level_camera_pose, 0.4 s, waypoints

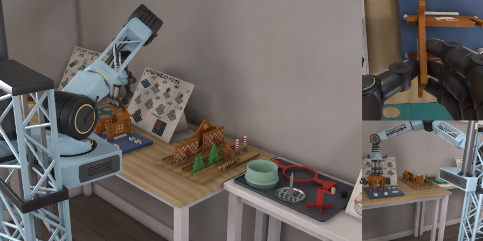R -286 748 2207, -6 100 -4, -74 -7 -67, 2, tips 0 -14 176, 30 10 178, 0 11 178, -30 12 178. Camera 908, 0 35 94, 100 -1 0
R428687802494600496426493433002t500500500i500500500m500500500r500500500

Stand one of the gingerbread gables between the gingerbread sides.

R428696802494600496426493433000t500524488i500485493m500487494r500488495
